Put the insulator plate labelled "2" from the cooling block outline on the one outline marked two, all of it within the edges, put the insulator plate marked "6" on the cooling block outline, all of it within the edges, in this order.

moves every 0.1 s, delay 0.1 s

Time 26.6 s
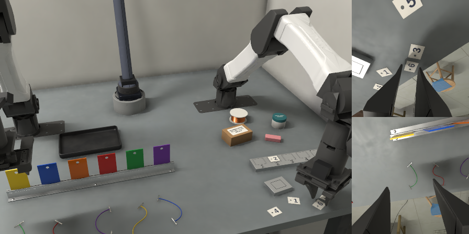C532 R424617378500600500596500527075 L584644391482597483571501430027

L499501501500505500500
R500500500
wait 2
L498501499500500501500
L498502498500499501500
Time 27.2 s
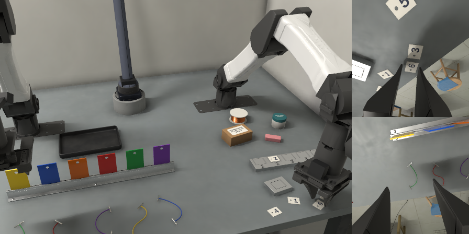C532 R424617378500600500596500527075 L583644391481597483568500426027

L498504497500498500500
L499504496
L500505497
L501505498
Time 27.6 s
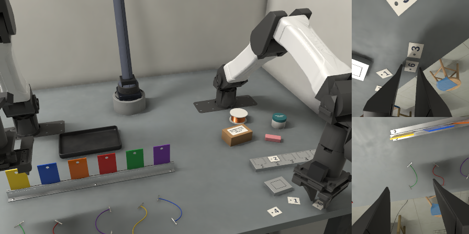C532 R424617378500600500596500527075 L583645390481597483569500427027

hold
L501504499500500499497
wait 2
L501504499500500500496
hold
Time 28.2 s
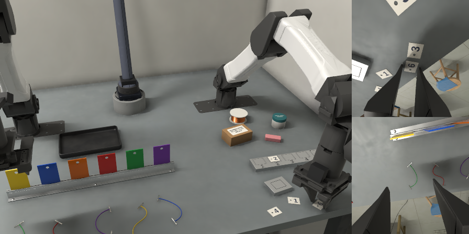C532 R424617378500600500596500527075 L583646390481597483569501427024

L501503498500500499497
hold
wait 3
L504504498500498499500
L507505497499495499500
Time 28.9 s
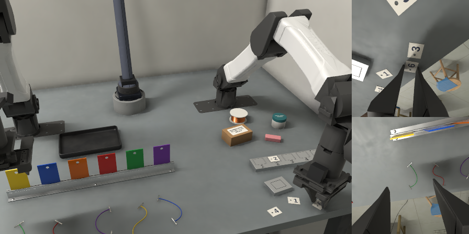C532 R424617378500600500596500527075 L583646390482597483569501427021

L507505495499492499500
L507505493499490499500
L509504492498487499500
L510504491498486499497
